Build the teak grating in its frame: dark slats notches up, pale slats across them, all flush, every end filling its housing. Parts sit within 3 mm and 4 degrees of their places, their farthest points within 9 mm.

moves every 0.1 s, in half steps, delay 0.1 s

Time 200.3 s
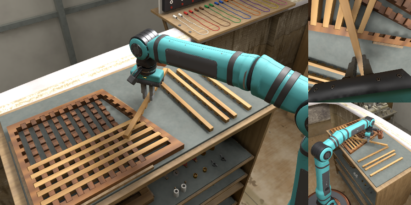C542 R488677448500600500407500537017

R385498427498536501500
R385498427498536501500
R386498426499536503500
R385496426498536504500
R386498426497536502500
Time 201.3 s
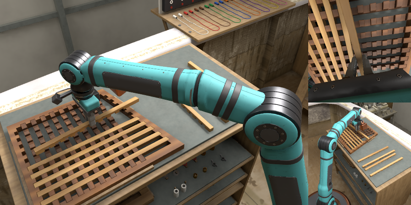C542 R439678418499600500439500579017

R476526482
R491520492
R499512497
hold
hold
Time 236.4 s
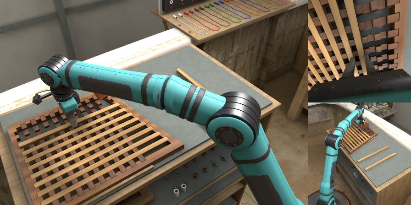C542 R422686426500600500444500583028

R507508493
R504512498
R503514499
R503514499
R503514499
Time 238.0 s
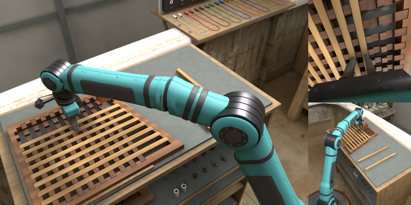C542 R423688424500600500444500583028

R540464512500484500500
R568462524502470501500
R592472533500460500500
R603478538500456500500
R607488540500454500500
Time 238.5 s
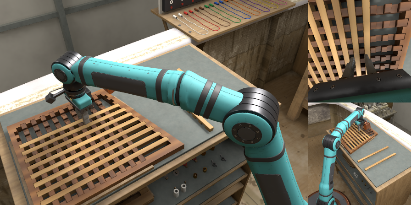C542 R434683428500600500431500572028

R607494538500452500500
R607496540500452500500
R607496538500452500500
R607496539500452500500
R609496540502452499500
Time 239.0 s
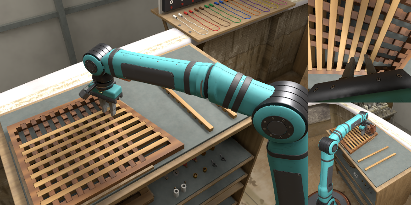C542 R457682437500600499410500543028

R609496540502454499500
R608498540502454499500
R606498539500454500500
R606496539500452500500
R608496538500452500500
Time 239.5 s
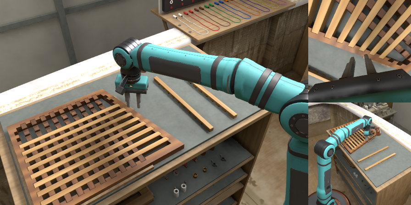C542 R479682446500600500400500510028

R609496539502452500500
R610498539502452500500
R607498539502452500500
R607500539500452500500
R606502539500454500500
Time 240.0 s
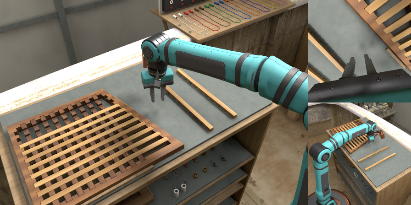C542 R502682454500600500403500474028

R601506537500456500500
R594512534503460499500
R572518526501468498500
R550520518501478498500
R525514508
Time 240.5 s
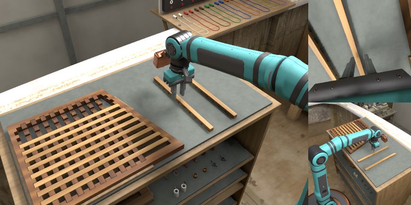C542 R521685462500600500415500447028

R512506503
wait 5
R501498498
hold
hold
R501508498
R501520498
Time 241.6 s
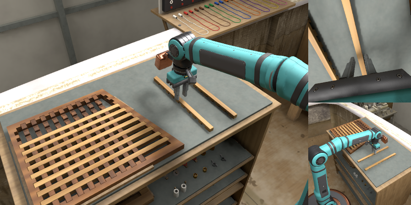C542 R523687462500600500417500444028

R501526498
R501524498
R501516498
hold
R504500498
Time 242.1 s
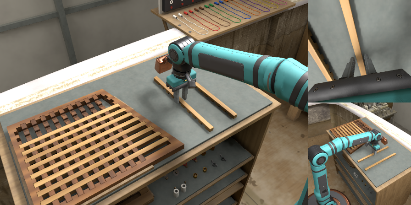C542 R522691462500600500417500444028

hold
hold
hold
R501498498500500500472
hold
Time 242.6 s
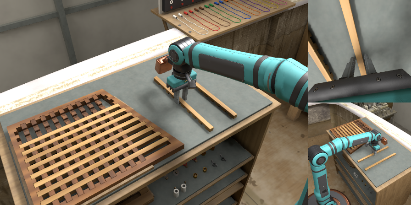C542 R523692462500600500417500444028

hold
hold
R501488498
R501472498
R486450496499506502500
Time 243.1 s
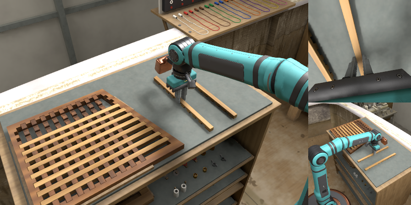C542 R523691462501600500417500444017

R462432489501516503500
R433428482500528500500
R410440475500538500500
R393458470500544500500
R387476467500548500500
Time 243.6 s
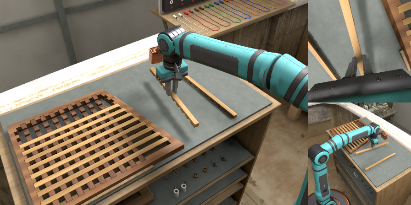C542 R511679459500600500409500460017

R385488469500548500500
R386494468499548502500
R386496469500548502500
R388496467500548502500
R387496467500548500500
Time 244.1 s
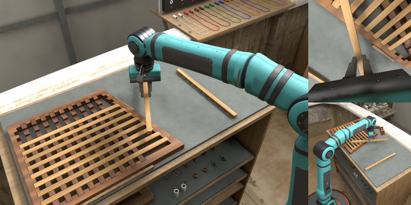C542 R486677453500600500400500494017

R387498468500548500500
R386498470500548502500
R387498470500546502500
R387496467498546502500
R387496467498548501500
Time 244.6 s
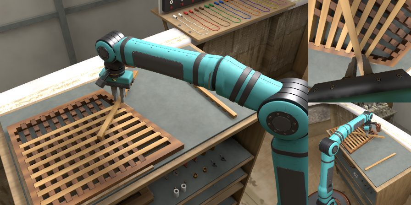C542 R461677447500600500404500530017

R387496467498548501500
R386498469498548501500
R387498469499548503500
R386500467499548503500
R388504468500546503500
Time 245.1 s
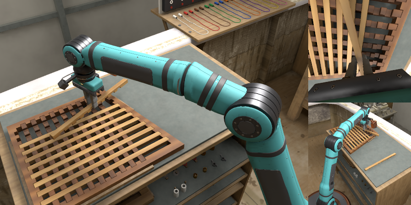C542 R436677440500600500421500562017

R391510469498546501500
R406516474497540503500
R430524480499530501500
R459526488499518502500
R481524491
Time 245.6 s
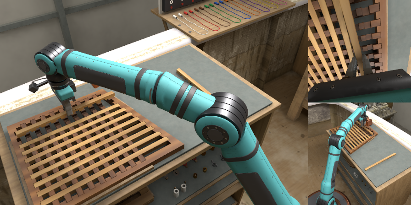C542 R416681435499600499442500582017

R495516497
R501508498
hold
hold
hold
R503500499
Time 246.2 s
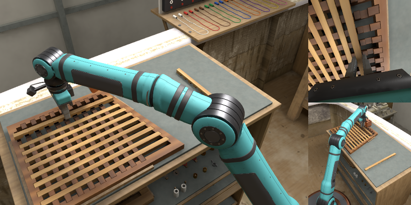C542 R414684434499600499444500583017

R503504499
R503506499
R503504499
R504502501
R506500502
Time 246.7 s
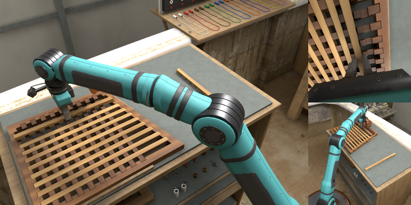C542 R414685434499600499444500583017

R506502502501500498500
R504504501
R503506499502500497500
R503510499
R503514499
